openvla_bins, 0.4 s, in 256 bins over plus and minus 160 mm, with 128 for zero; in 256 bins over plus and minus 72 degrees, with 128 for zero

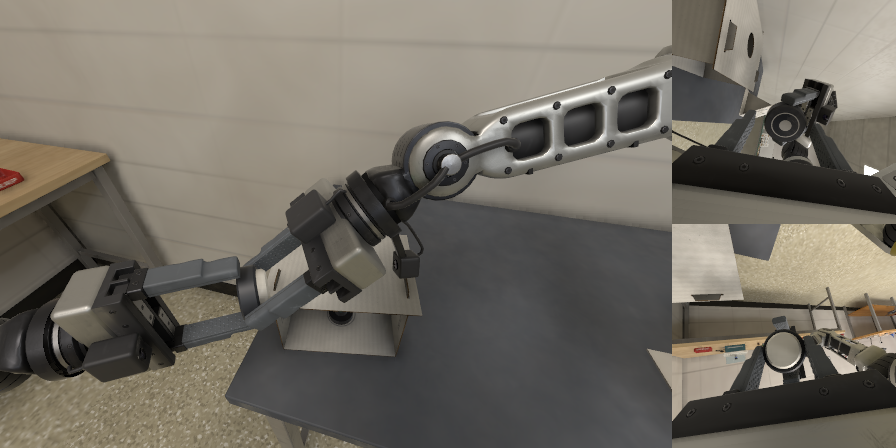R -79 67 280, -78 59 19, 29 62 -73, 54. L -101 74 277, 96 -18 22, 0 -77 -64, 76. Base. Head -17 40. Camera 466, 0 -77 -64

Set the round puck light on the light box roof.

123 129 127 128 128 128 102 128 128 128 128 128 128 83 128 128 128 128 128
